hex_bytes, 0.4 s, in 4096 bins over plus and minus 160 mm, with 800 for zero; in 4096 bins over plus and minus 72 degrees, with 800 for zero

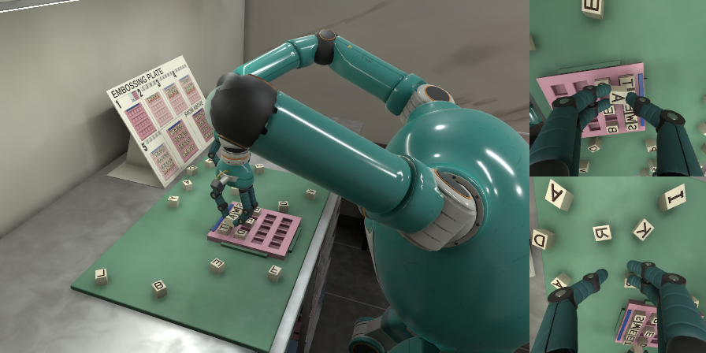R -67 566 997, 0 100 0, 100 0 -5, 27, tips 0 -23 145, 12 21 147, -12 21 147. L -43 561 771, -2 100 0, -87 -1 50, 19, tips 0 19 145, 12 -17 146, -12 -17 146. Base. Camera 635, 3 51 86, 100 -6 0

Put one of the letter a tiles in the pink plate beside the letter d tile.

A4F72E8698017FE77EC9480080080080080080080080080072570882E7FF7FF6F8F7B800800800800800800800800800800800800
